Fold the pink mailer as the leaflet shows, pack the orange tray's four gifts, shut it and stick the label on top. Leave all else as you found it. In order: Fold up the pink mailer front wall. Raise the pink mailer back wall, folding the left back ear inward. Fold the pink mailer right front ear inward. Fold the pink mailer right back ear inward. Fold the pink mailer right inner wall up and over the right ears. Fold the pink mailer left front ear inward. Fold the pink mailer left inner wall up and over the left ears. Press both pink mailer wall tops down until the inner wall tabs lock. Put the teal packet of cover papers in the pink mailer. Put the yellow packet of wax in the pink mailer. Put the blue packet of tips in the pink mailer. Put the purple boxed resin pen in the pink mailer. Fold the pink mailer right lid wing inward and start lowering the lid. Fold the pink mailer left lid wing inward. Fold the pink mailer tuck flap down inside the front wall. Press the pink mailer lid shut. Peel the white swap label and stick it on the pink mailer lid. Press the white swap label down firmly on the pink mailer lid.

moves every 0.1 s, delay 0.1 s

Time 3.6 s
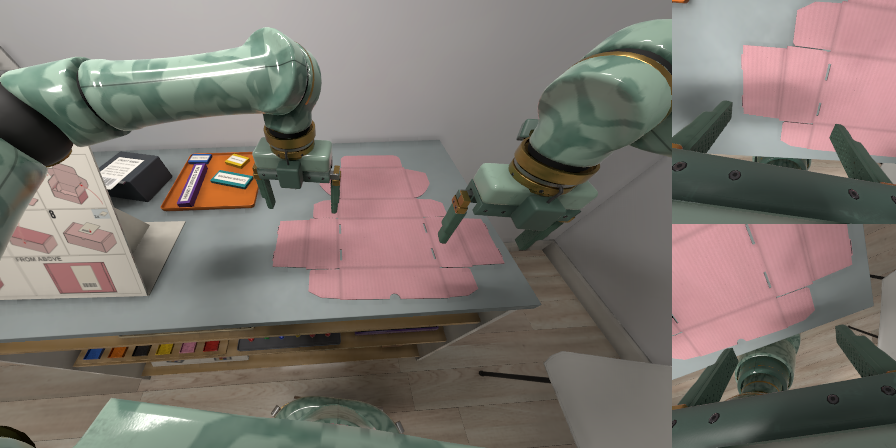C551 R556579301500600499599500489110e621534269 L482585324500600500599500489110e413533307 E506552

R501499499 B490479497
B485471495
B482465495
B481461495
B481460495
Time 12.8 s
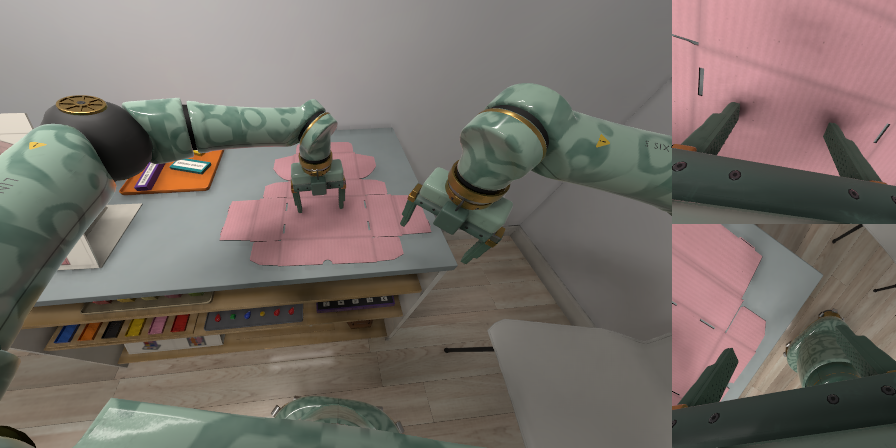C551 R542592310500600509572506431110e609545281 L487615349500600499599500511095e429542311 E506552

R486512508503518502500
R486512509503518502500e488517508
R487511509503516503500
R492507505502510502500
hold
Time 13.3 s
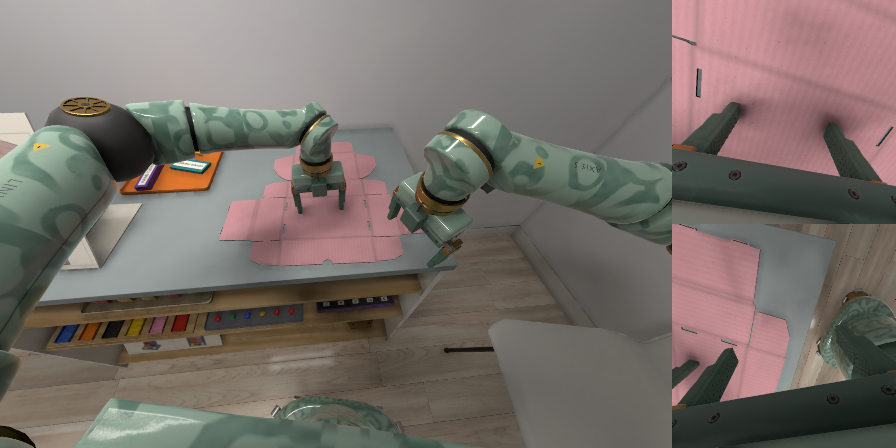C551 R535599315499599514547513412110e603552285 L487615349499600499599501511095e429541311 E506552

R500499500500500500500
R500499500
R500500499500500500500 L500502499
R499502497501503501500 L500504499
R498504496503507502500 L500505497
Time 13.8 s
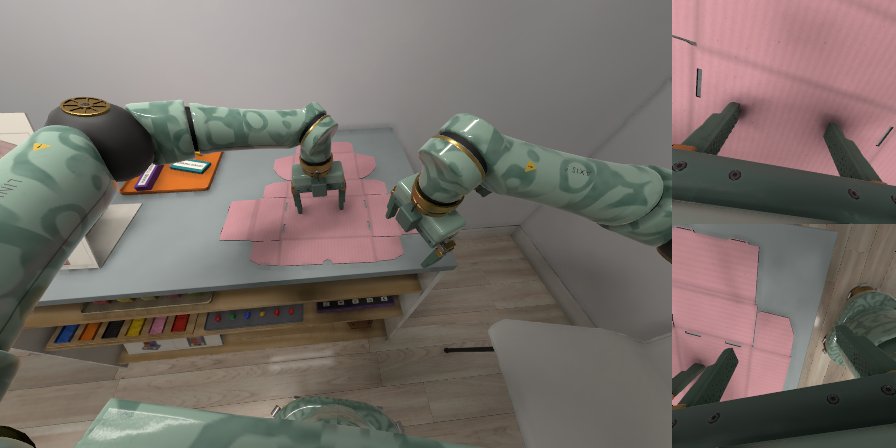C551 R534599315500599514545513412110e603553284 L487615349499600500599501511095e429541311 E506552

R497505495503509502500 L501506488500500499500
R497505494503508501500 L502506478
R497505494504508501500e501502499 L502506471
R497505494504508502500e502499499 L503506469
R496504495503508502500e501499500 L502506469
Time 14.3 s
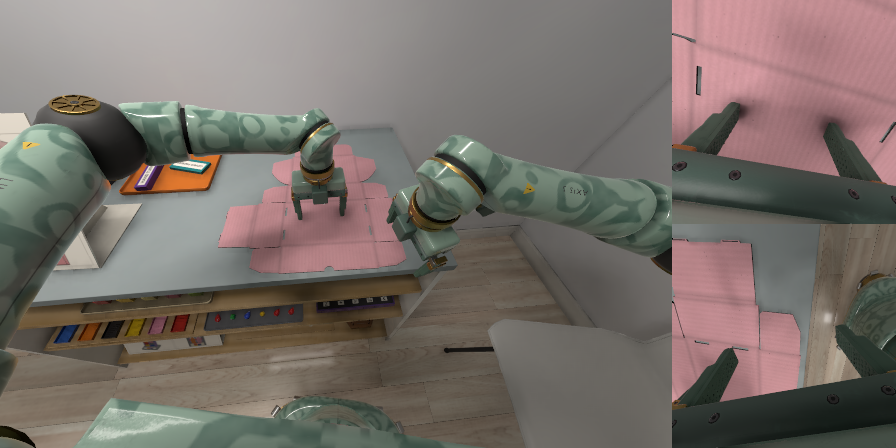C551 R533602312499598520532519407110e603555284 L488615343499600501599501510095e426541311 E506552

R494504495503507503500e498500501 L502505472
R490503495503506503500e496498503 L497498489
R487503495503505503500e493496506 L490491505
R484501496503504503500e491494507 L476489509
R482501495503503503500e490495508 L463494502
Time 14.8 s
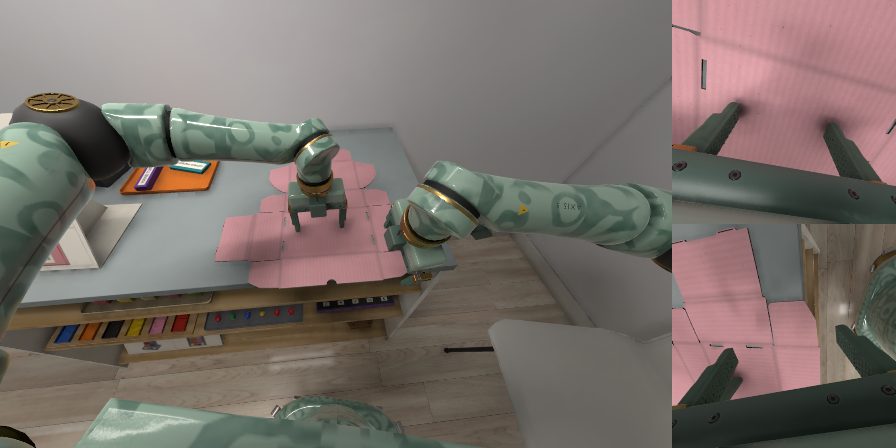C551 R528604309497596527517527405110e601553286 L485613336500600500599500511095e419539309 E506552

R482501495503503504500e489495508 L458498498
R482502496503503504500e489494508 L459500497
R482502496503503504500e487494508 L470503498
R482502496504504504500e486494508 L482508499
R482502495503504504500e485494508 L492512499
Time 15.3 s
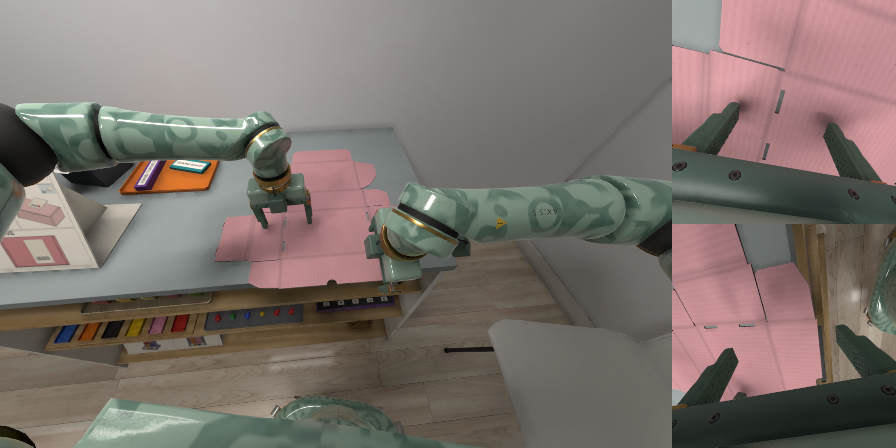C551 R518605307492594533509534406110e594550291 L466613335501600500599499511095e403539304 E506552

R484501496503503504500e486494507 L498512500
R490501498e492496505 L499509500
hold
hold
hold
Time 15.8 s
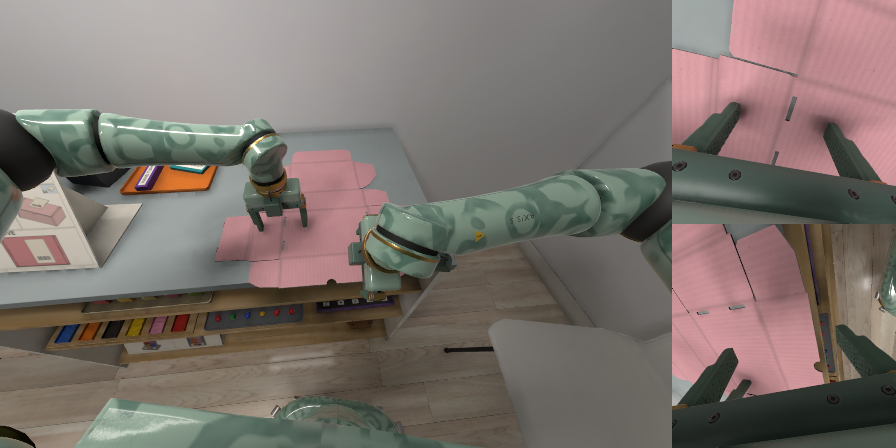C551 R512606306490592537504538407110e590548293 L465615336499600500599501511095e403539304 E506552

R501508508500498500500
R503517517500496500500
R502521518
R500521515500499500500
R498508510
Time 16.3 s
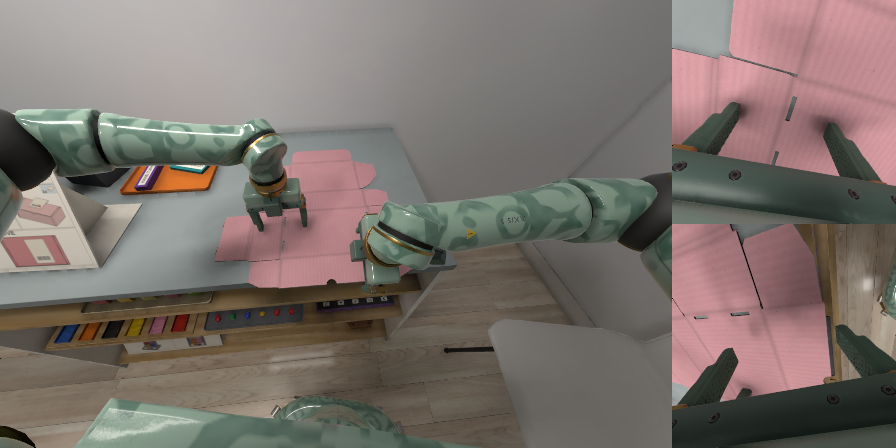C551 R513613312488592536507537408110e591554292 L465615336499600500599501511095e403539304 E506552

R499493507501499500500
R499482506503500500500
R499476508504500500500
R498474514505500501500 L500508499500500499500
R497475519
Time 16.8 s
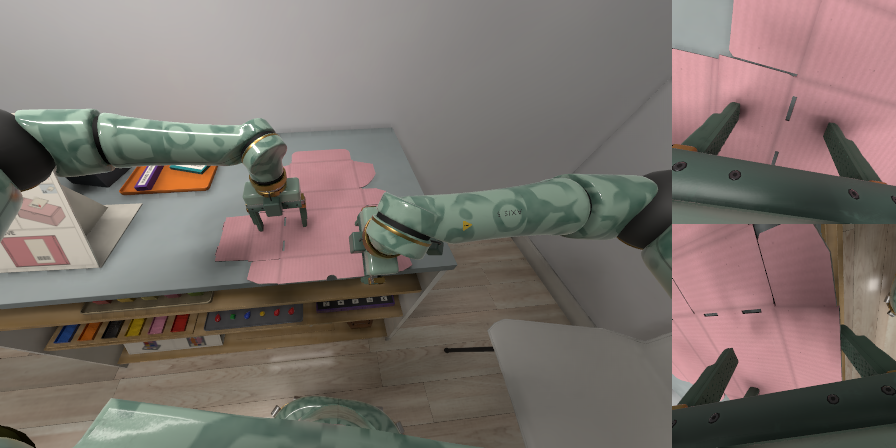C551 R513607316488591540509541409110e591548292 L465615336499600500599501512095e403539304 E506552

R496479526498501500500
R496485532491501499500
R496492533486500499500
R496499531484500499500
R496504529485501500500
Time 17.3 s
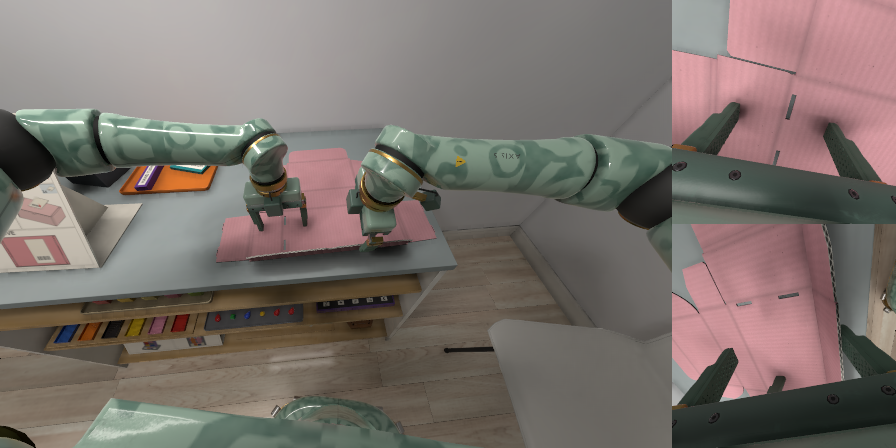C551 R512600330490596526509526404110e585543295 L465615336499600501599501513095e404539304 E506552

R496507528487501500500
R497510524489500500500
R498512519493500500500
R499513513497500499500
R499514509498500499500
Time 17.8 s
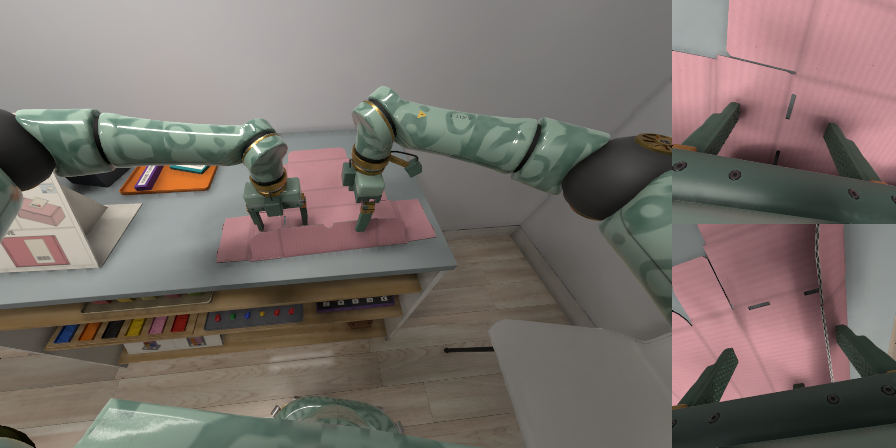C551 R510604341490599505509506401110e576545298 L465615336499600501599501513095e404539304 E506552

R499514506
R500515506
R500517506
R500519507
R500521507
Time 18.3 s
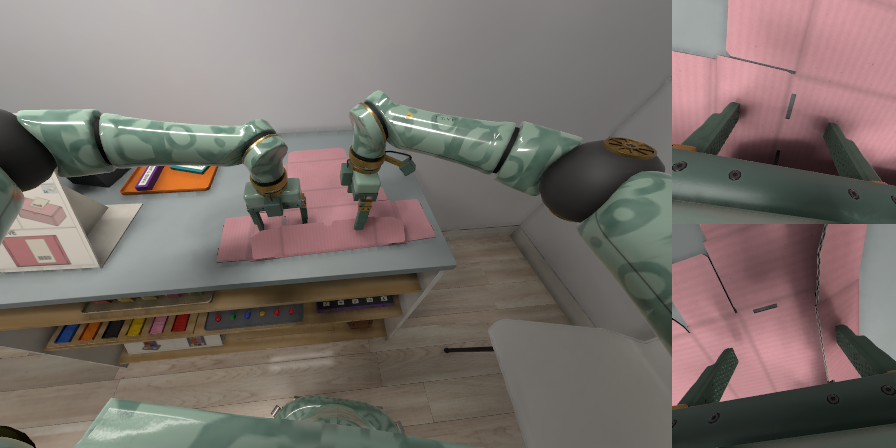C551 R510608344492600500509500400110e571547299 L465615336499600501599501512095e404539305 E506552

R500522507
R500522507505500501500
hold
hold
hold
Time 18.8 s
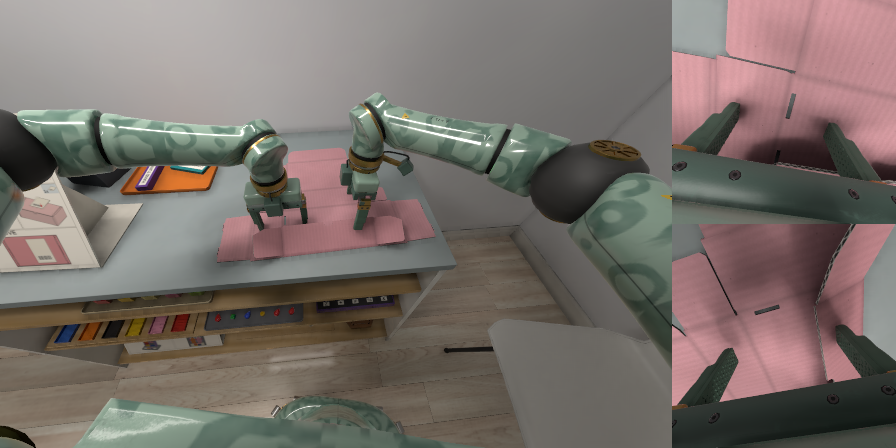C551 R510609345491600497509498400110e569547300 L465615336499600501599501512095e404539305 E506552

hold
R500518504
R500518504
R500516503
R500515502
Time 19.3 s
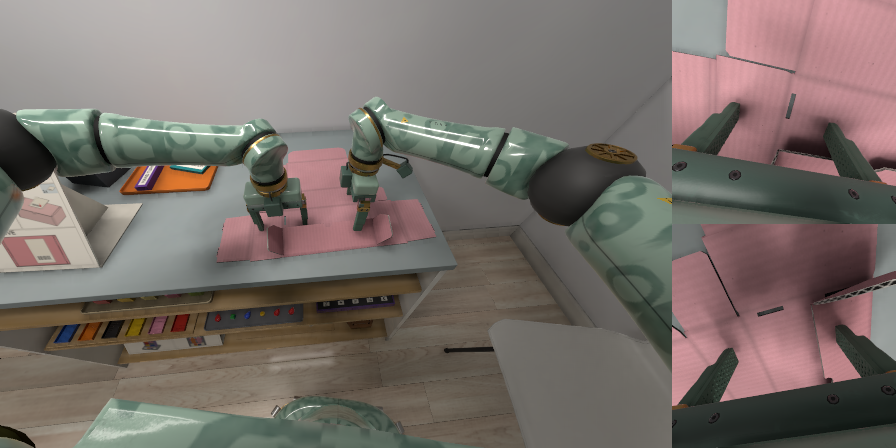C551 R510611346491600499509499400110e569548299 L465615336499600501599501512095e404539305 E506552

hold
hold
R501506493504500500500
R502498484503500500493
R502492480502500500500
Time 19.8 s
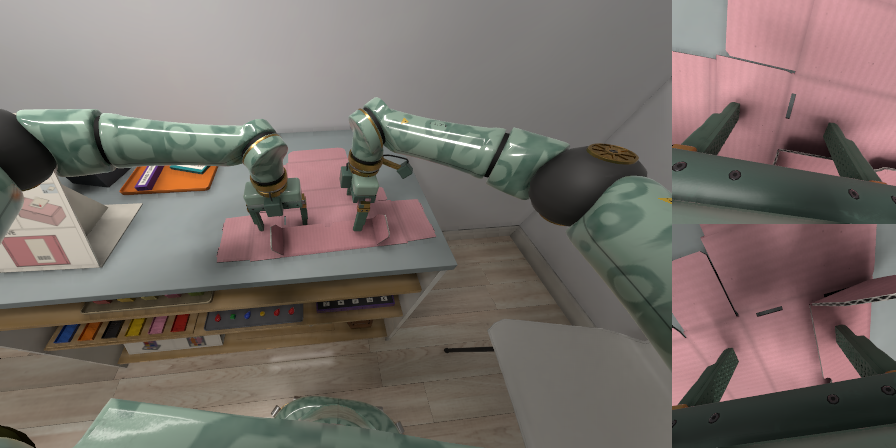C551 R510610343492600499509500400108e572548299 L465615336499600501599501512095e404539304 E506552

R502487477501500500487
R502490473e519500495
R503495471500500500485
R503500467
R503502466500500500486
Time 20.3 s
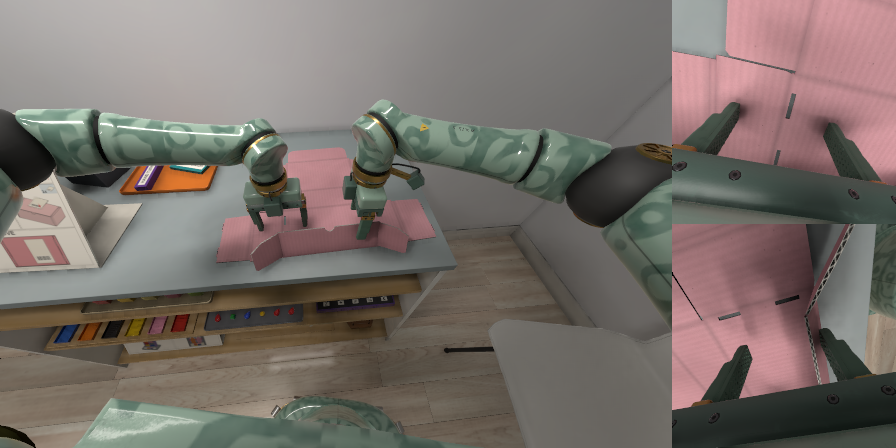C551 R512606329492600499509500400075e582547296 L465615336499600501599501512095e404539304 E506552

R503503470
R502503477
R500502488
R500501496
hold
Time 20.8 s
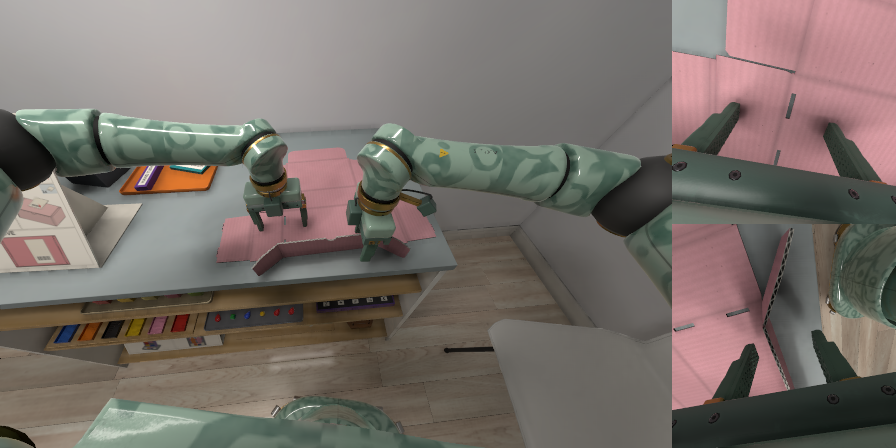C551 R513607317491600500509501400061e586548295 L465615336499600501599501512095e404539304 E506552

R500500500500500500460
R499500500500500500460
R499500501500500500460
R500501500499500500479 L499508499
hold
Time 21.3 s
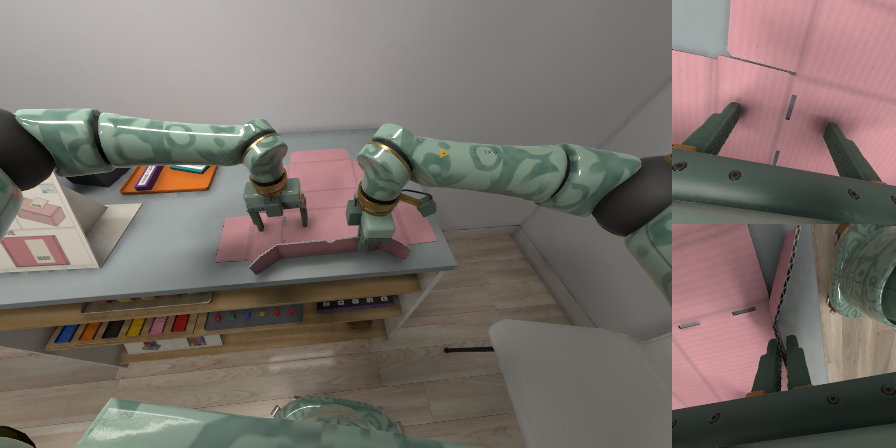C551 R512607317491600500509501400003e586548295 L465615335499600500599501511095e404539304 E506552

hold
hold
hold
L499498500
R501501498499501500500 L499487501
R499502496499504500500 L501476504500501498500
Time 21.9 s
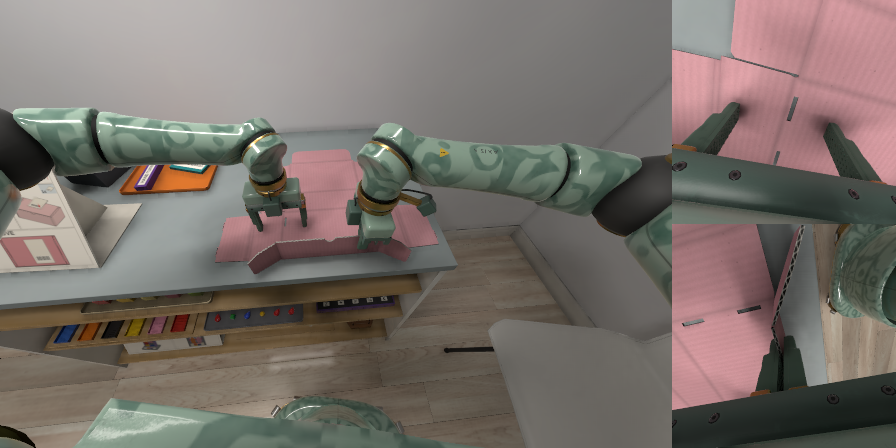C551 R513607316491600500508501400003e586548294 L465612335499600500599501512095e403537303 E506552

R497502495499506500500 L503474506
R498502496499504500500 L502484505500501500500
hold
hold
hold
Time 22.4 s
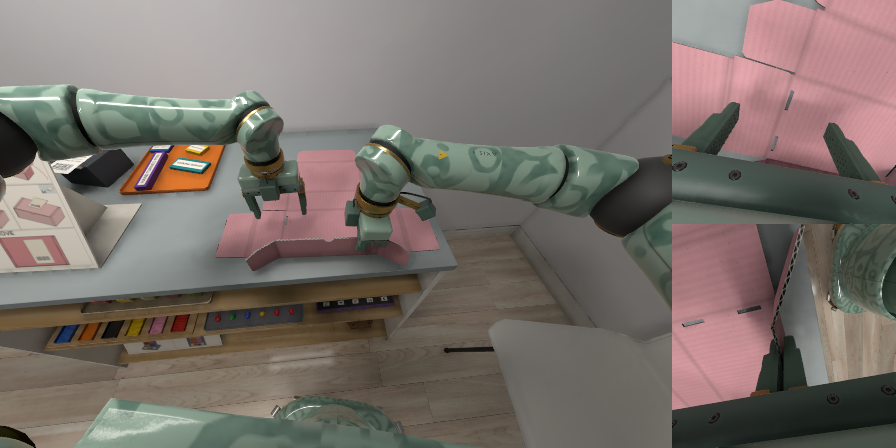C551 R512607316492600500503500400002e586548294 L465606337500600500599500510095e404534304 E506552

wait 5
L500497499
R500501499 L499494500500499499500
R500501499500501501500 L497492504499498496500
R501500499500501503500 L494492510499498492500
R502498499499500505500 L489492519498497488500
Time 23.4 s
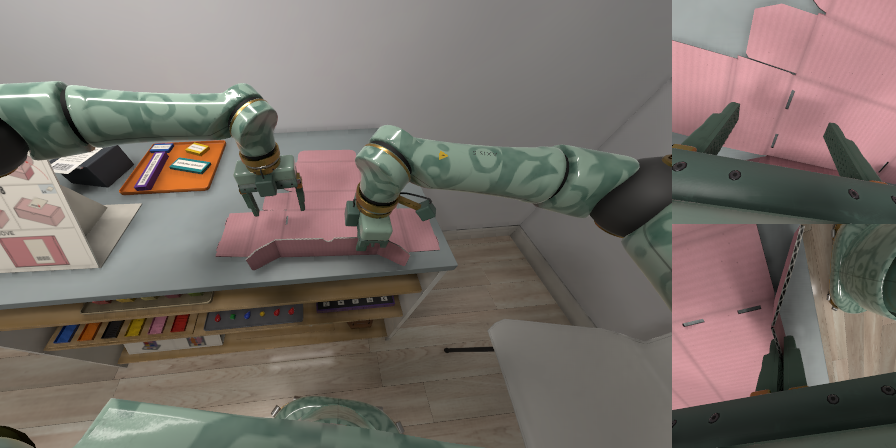C551 R512607315490599500503501400002e587549294 L464603339506600499599494512095e400534302 E506552

R503497499499500507500 L486491525497496485496
R502496500500500507500 L485491528496496483500
R502496500500500507500 L484492529496496482492
R501497500500500505500 L485494527497496483500
R501499499500500503500 L488497524497496485496
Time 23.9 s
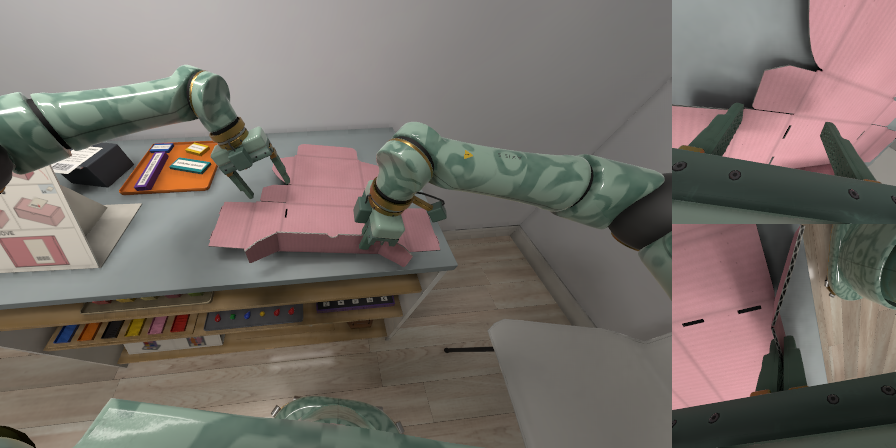C551 R513605315479598500503500400002e593552291 L456599354537593493591465521087e394540299 E506552

R500499499 L494507517498497490500
L501517509499498495497
L507521504500499498500
L510519501
L512512500
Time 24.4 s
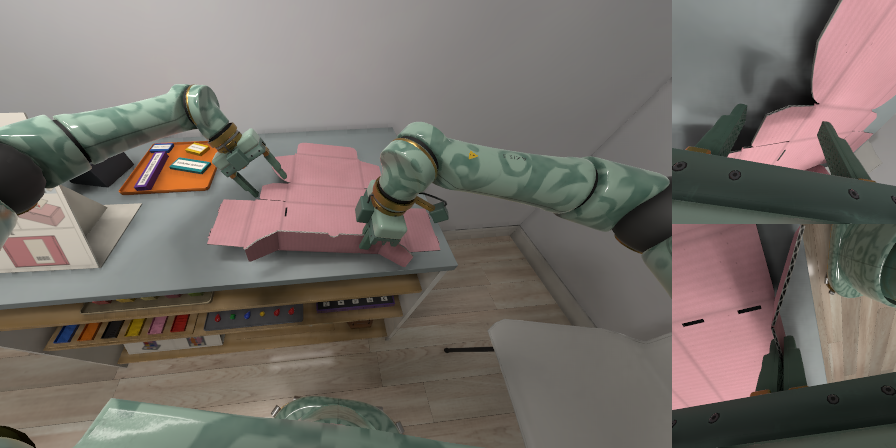C551 R513605315478598500503501400002e593552290 L456607359547588492586456525080e398547300 E506552

L512505500500499503500
L510498500500499508500
L507492500500500512500
L506487499500501513500
L507486498500501511497
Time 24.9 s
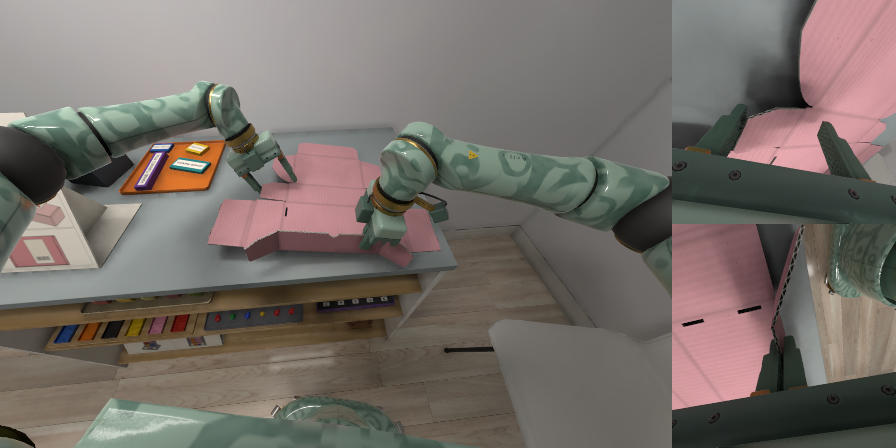C551 R513605315478598500502500400002e593552291 L461606360535593492591468525080e402544303 E506552

R499500500500500500500 L508488498501503508500
R499501500 L509491498501505507492
R498502500500499498500 L508496498501506506500
R498502499500499496500 L508500498501506506491
R497503499500499495500 L507502499501506506500
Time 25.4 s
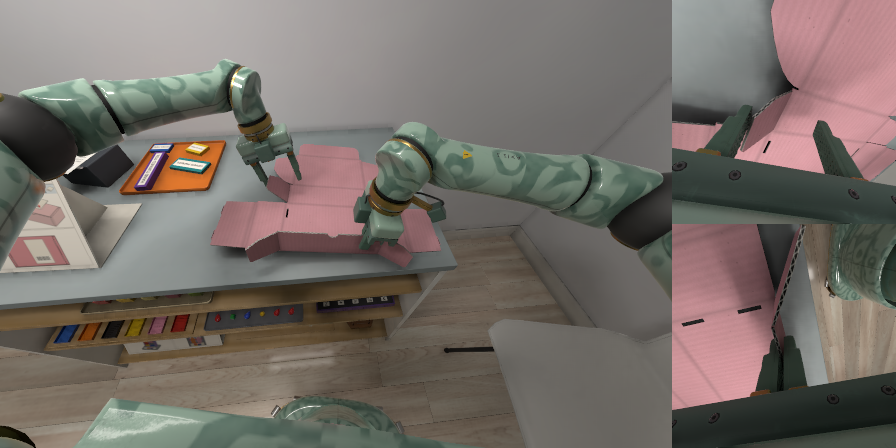C551 R513606315483599500502500400002e591551292 L465602359519598492597483516061e411537307 E506552

R497504499500499495500 L505504500501506507489
R498504499500499495500 L502506500501506507500
R498504499500499496500 L499507500500505507487
R498506499 L496507500500504508500
R499508499500500500500 L496507500500504507500
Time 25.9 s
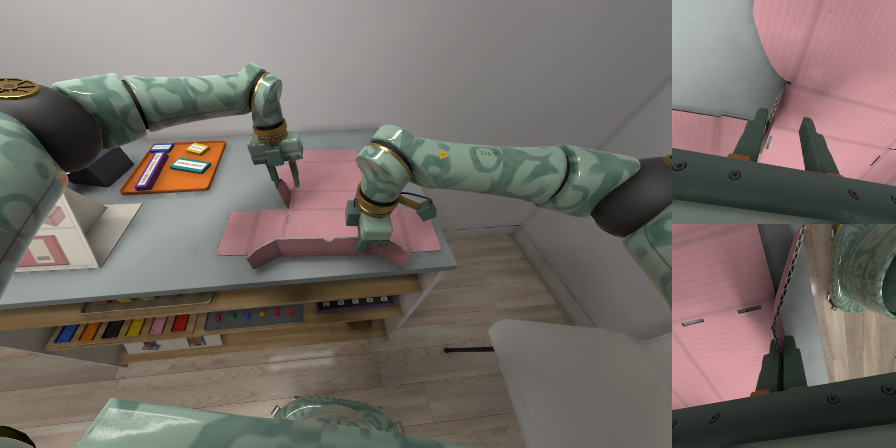C551 R512607316492600500502500400003e586548295 L466605360504600491600496506037e419536309 E506552

L498505500500502504500
R500509499
hold
L500500500500500500463
hold
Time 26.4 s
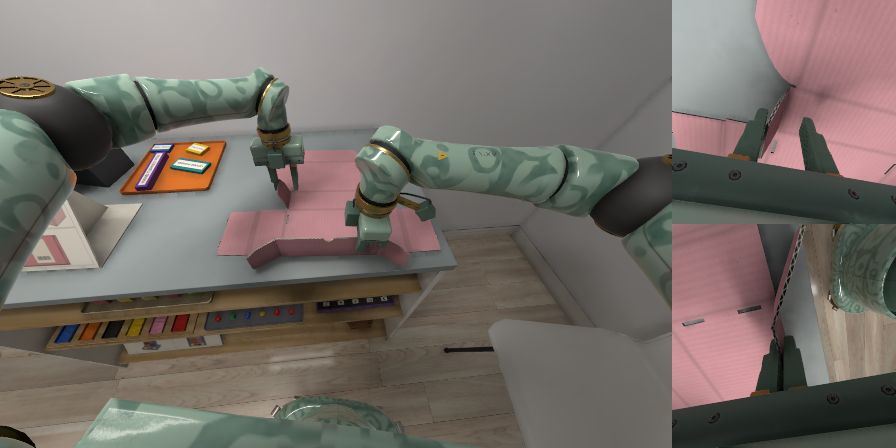C551 R512607316492600501502501400002e586548295 L465606360501600491600500504036e420536310 E506552

hold
hold
hold
hold
L500497495504499500500
L500494489507499501506
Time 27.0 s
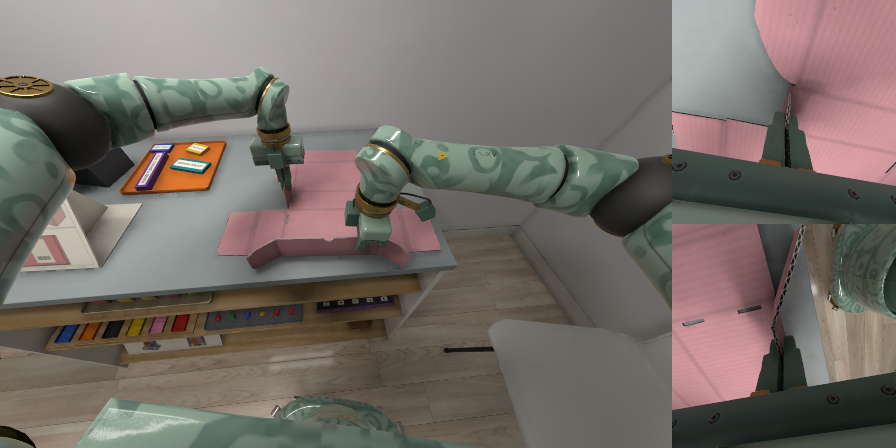C551 R512607316491600501502501400002e586548295 L465606359500600492600500503002e418535309 E506552

L500492484508499500500
L502493482507499499500
R500509500500501500500 L503495481507500499506
L504498480507500499500
L504500479507500498500
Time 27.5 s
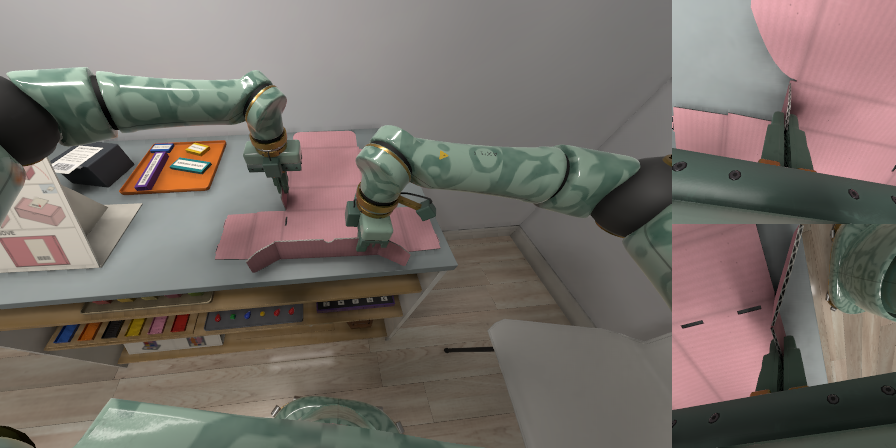C551 R512607315491600500504500400003e586548294 L465602352498599512600502504003e407531305 E506552

L504502479506501498500
L504504480506501498500
L504507480507501499500
L503510481507501499500
L503512483507501499500
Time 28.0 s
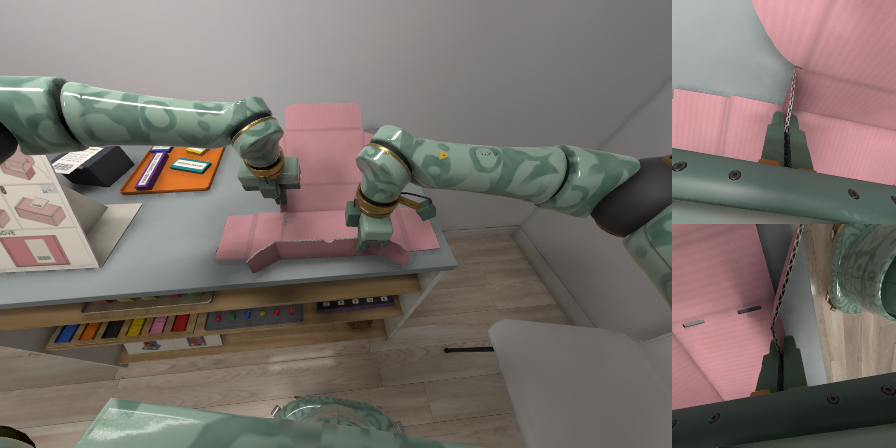C551 R512607316491600500504500400003e586549295 L465603344497596529600502505003e401531303 E506552

L503515485507501499500
L502517486507501499500
L502519488507501498500
L502519491507501498500
L502514495
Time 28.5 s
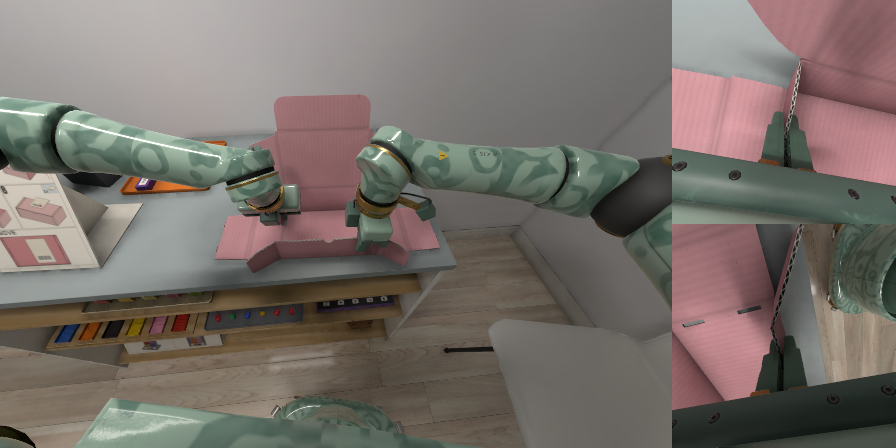C551 R512607316491600500504501400003e586549295 L466609337497589546600501505003e401534303 E506552

hold
L501506500
hold
hold
hold
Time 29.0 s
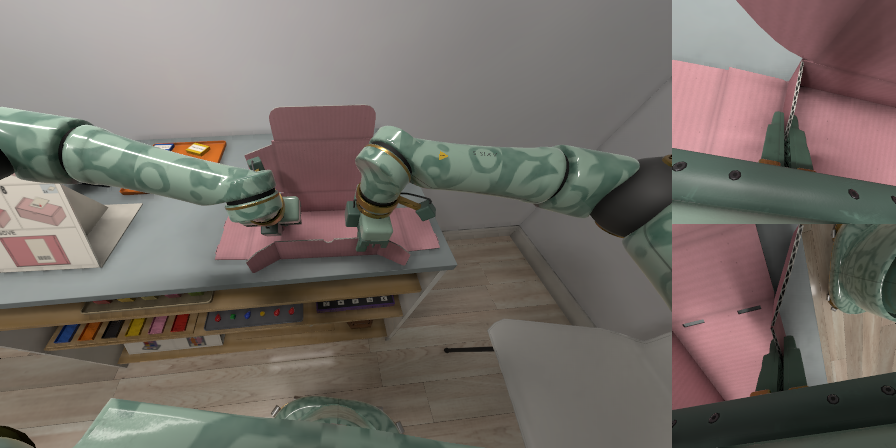C551 R512607316491600500504501400003e586549295 L466610336497588548600500504003e401535303 E506552

R500504500500501500500 L501504501499501499490
R500501499500500500528
R500500499 L501506501499500499500
R501496500500500500500 L500508500
R504479499502497499500 L499510500499499500500
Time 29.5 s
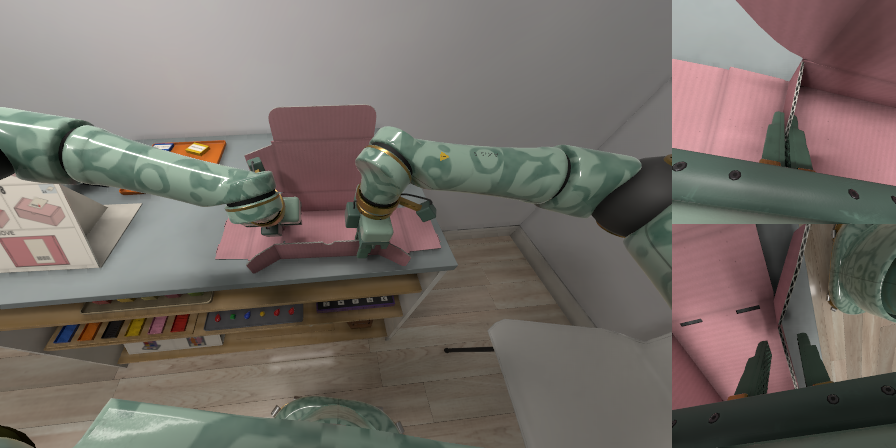C551 R512606315491600501504501400031e586548295 L466610336498587549600500504002e401535303 E506552

R509463495504493498500 L499511500
R516468484505491499500 L499511500
R521483474505492501496
R524497470506493501500
R524508471507494501489
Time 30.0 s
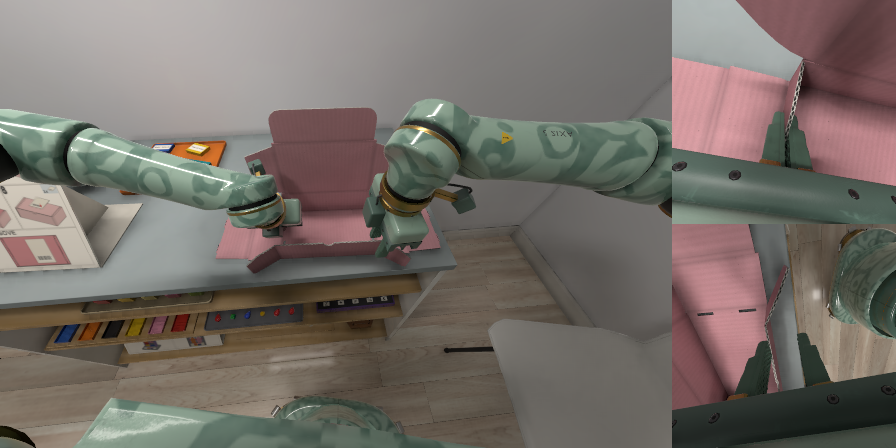C551 R521594305490599510518511402027e598539290 L466611336497586550600501505002e401535303 E506552

R521522481507496502500e528518481
R518533494507498502494
R516535506508499501500
R514530515509500501497
R512520523508500502500
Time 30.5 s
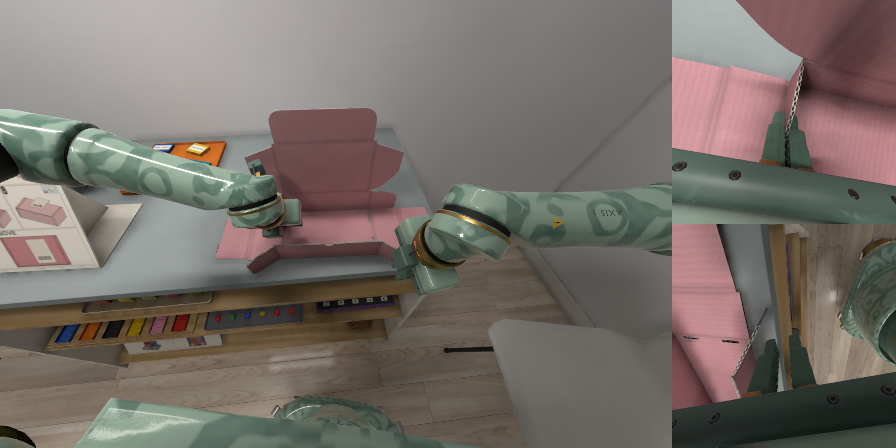C551 R531609303487596525522527406011e610549280 L466611336497586550600501505002e401535303 E506552

R511510528507500502500
R509505529504500503500
R506505529500499503505
R499501522494498503500
R490499514487499501522
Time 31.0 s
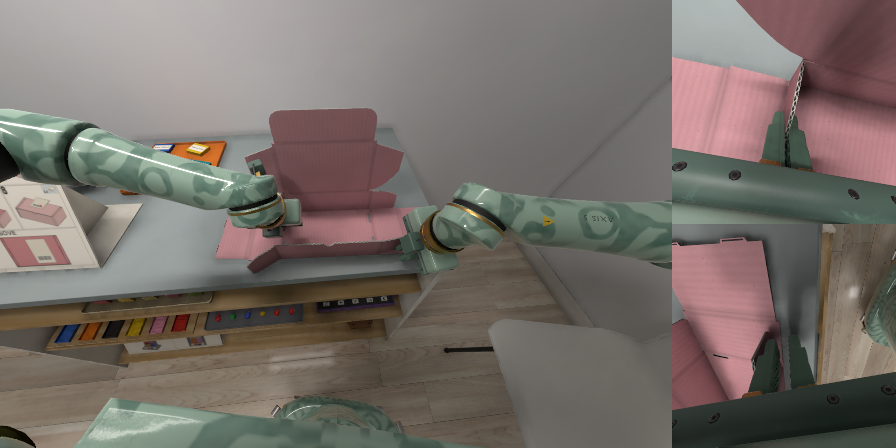C551 R534612316481594527522531407015e612552278 L466611336497586550600501505002e401535303 E506552

R483496507484500497500
R479493502485500493524
R474493499487501491500
R472494500490502490508
R473496501494504492500
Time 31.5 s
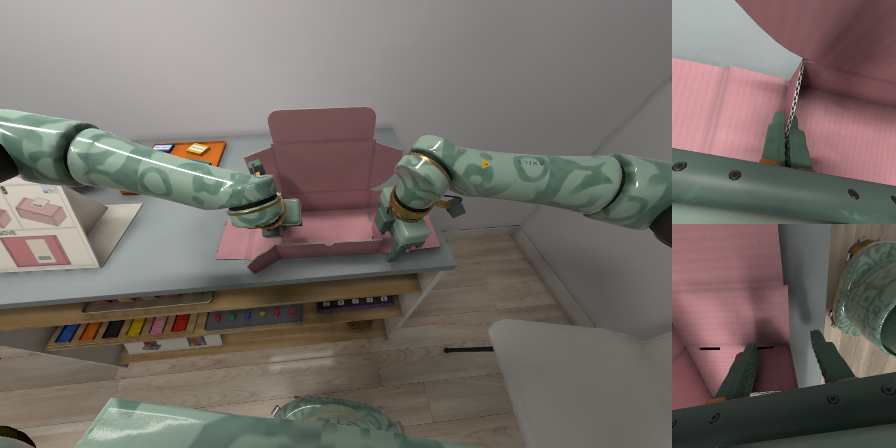C551 R523609318494600502522503402066e593546292 L466611336497586550600501505002e401535303 E506552

R476498502498505495492
R482500500500506497500
R488501497500506498460
R494501495500505499460
R497501495500504500479
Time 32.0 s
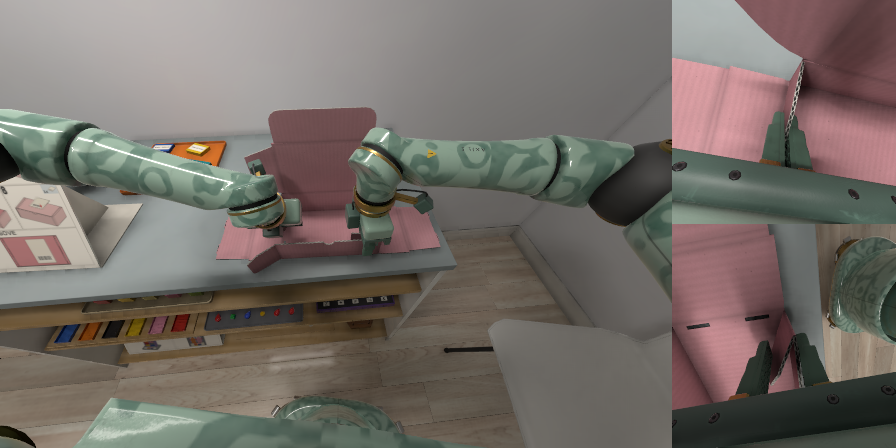C551 R514609317501600500511500401018e583545296 L466611336497586550600501505002e401535303 E506552

R499500497500503501500
hold
hold
R503500503499496501500
R508499507499494503513
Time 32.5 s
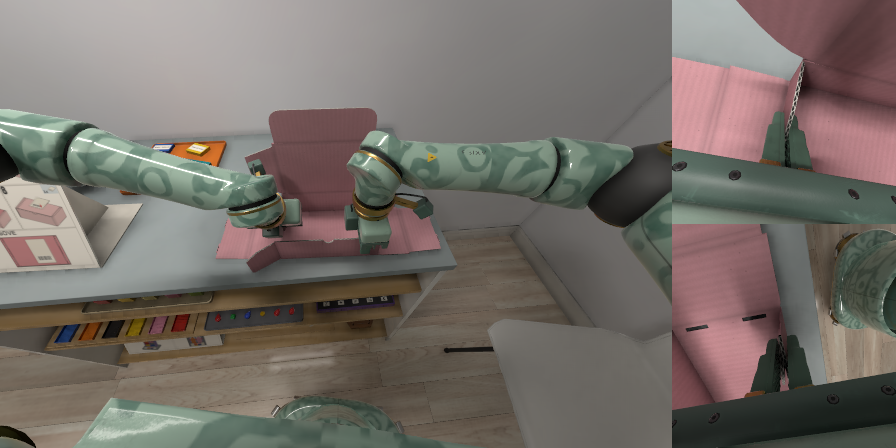C551 R514609316500600501508501400009e583545296 L466611336497587550600500505002e401535303 E506552

R515498509500491504500
R521498508501488505526
R526498509503486505500
R530497508505484506508
R530497510506483506500
